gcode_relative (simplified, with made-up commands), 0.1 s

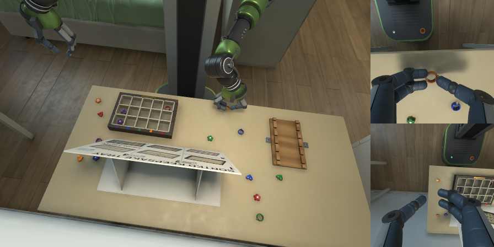R 322 -380 254, 0 0 -100, -13 99 0, 22, tips 0 -20 146, 12 19 146, -12 19 146. L 314 203 17, 0 2 -100, 14 99 2, 14, tips 0 16 129, 12 -16 130, -12 -15 131. Base. Camera 797 56 730, -48 -3 -88, -11 99 3

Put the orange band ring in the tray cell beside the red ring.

T1 G91 G1 X0.0 Y0.0 Z0.0 A0.0 B0.0 C0.0 S22.2
T2 G91 G1 X-2.0 Y-21.6 Z0.5 A0.1 B0.0 C-9.4 S0.1
